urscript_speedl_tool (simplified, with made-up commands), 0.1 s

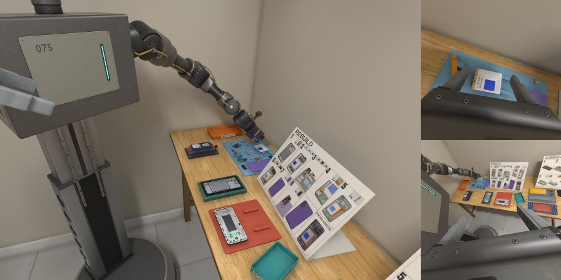R -274 129 354, 60 57 56, 67 3 -74, 110. L 298 649 1121, 63 72 29, 42 0 -91, 87. Base. Camera 719, 1 51 86, 100 -2 0

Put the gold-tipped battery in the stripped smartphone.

right: speedl(in_tool([0.000, 0.000, 0.000, 0.00, 0.00, 0.00]), a=5)
right: rq_move(0)
left: speedl(in_tool([-0.064, 0.008, 0.051, 0.00, 0.00, 0.00]), a=5)
left: rq_move(53)
set_base([0.000, 0.000, 0.00])
